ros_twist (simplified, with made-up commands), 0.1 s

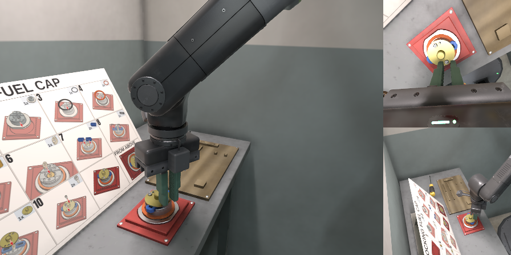R 547 148 50, 0 0 -100, -33 -95 0, 13. Base. Camera 295 455 344, 51 -78 -35, -83 -56 2

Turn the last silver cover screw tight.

twist: {linear: {x: 0.008, y: -0.020, z: 0.008}, angular: {x: 0.00, y: 0.00, z: 2.19}}
gripper: {position: 0.013}
cmd_vel: {linear: {x: 0.000, y: 0.000}, angular: {z: 0.00}}
